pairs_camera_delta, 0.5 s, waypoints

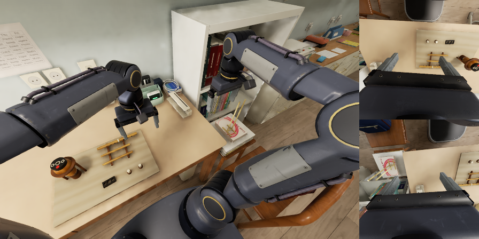R 169 -66 555, 0 66 75, -87 37 -32, 110. L -144 39 513, -1 67 74, -89 33 -31, 110. Base. Camera 1479, 0 -65 -76

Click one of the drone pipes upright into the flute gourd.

R: position x=+0 y=+0 z=+0 rotation rx=+0.0 ry=+0.0 rz=+0.0 | L: position x=-44 y=+21 z=+42 rotation rx=-8.5 ry=+8.7 rz=+14.1 grip=-22 | base forward=+0 left=+0 turn_left=+0.0
